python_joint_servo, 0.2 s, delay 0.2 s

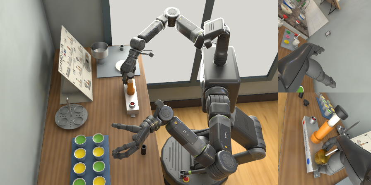R joints 108 45 -106 102 111 -37 -22, 505 -85 66, 5 12 -99, 37 92 13, 53, tips 15 13 124, 24 81 125, 6 81 126, -10 41 66, -21 39 59. L joints 3 91 29 119 18 -81 159, 476 558 399, 98 19 2, 18 -98 3, 96, tips 15 12 123, 21 -106 124, 4 -106 125, -13 -107 122, -28 -104 102. Torso joints 225. Base. Camera 342 1149 1302, 6 -68 -73, -99 -10 1
right.servo_j([1.879, 0.794, -1.859, 1.778, 1.945, -0.653, -0.378])
right.gripper.move(0.053)
right.move_thumb(0.015, 0.013, 0.124)
right.move_index(0.024, 0.081, 0.125)
right.move_middle(0.006, 0.081, 0.126)
right.move_ring(-0.010, 0.041, 0.066)
right.move_little(-0.021, 0.039, 0.059)
left.servo_j([0.056, 1.584, 0.512, 2.081, 0.318, -1.410, 2.776])
left.gripper.move(0.096)
left.move_thumb(0.015, 0.012, 0.123)
left.move_index(0.021, -0.106, 0.124)
left.move_middle(0.004, -0.106, 0.125)
left.move_ring(-0.013, -0.107, 0.122)
left.move_little(-0.028, -0.104, 0.102)
torso.move(0.225)
base.move(0.000, 0.000, 0.000)

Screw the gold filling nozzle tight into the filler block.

right.servo_j([1.647, 0.616, -1.542, 1.358, 2.273, -1.260, -1.240])
left.servo_j([0.055, 1.583, 0.511, 2.080, 0.316, -1.409, 2.776])
torso.move(0.226)
